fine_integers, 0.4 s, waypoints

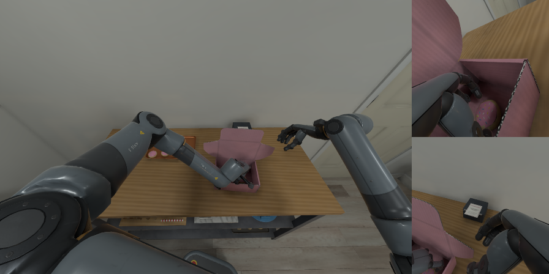R 620 -182 244, -23 42 -88, 96 26 -13, 40, tips 17 19 124, 26 75 125, 6 75 124, -15 75 121. L 537 -41 20, 0 0 -100, -93 36 0, 36, tips 18 -11 112, 27 -82 114, 6 -44 65, -13 -42 58. Base. Head 18 45. Camera 128 24 692, 67 21 -71, 30 -95 0
62020,-18214,24394,-16575,-20954,-2587,3991,1706,1868,12382,2610,7512,12470,560,7506,12438,-1511,7519,12122,53656,-4107,1953,-17834,25852,28,3601,1771,-1072,11180,2705,-8198,11436,560,-4448,6531,-1346,-4221,5833,0,0,0,3059,7855

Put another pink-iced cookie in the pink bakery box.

62024,-18207,24382,-16577,-20955,-2586,4016,1711,1839,12385,2605,7559,12487,560,7478,12415,-1545,7500,12121,53342,-2900,8291,-17837,25857,44,3642,1675,-998,11344,2690,-8198,11485,560,-4364,7422,-1346,-4021,6533,-3,0,6,3055,7855
